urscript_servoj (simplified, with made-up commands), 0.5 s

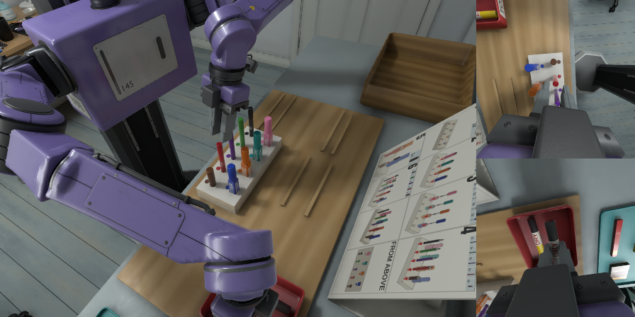R joints 107 17 47 46 -24 -91 34, 667 -229 87, 0 0 -100, 19 -98 0, 16. L joints 110 31 83 112 -43 -86 10, 404 -10 174, -2 -26 -97, -100 7 0, 25. Torso joints 658. Base. Camera 773 -312 610, -49 46 -74, 74 67 -7
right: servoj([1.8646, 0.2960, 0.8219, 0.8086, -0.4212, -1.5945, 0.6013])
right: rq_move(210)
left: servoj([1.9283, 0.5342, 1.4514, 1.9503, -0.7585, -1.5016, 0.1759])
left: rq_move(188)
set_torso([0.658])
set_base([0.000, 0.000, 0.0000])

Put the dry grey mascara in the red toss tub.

right: servoj([1.8321, 0.2901, 0.8148, 0.7974, -0.4390, -1.5579, 0.5738])
right: rq_move(254)
left: servoj([1.9278, 0.5337, 1.4513, 1.9491, -0.7581, -1.5020, 0.1752])
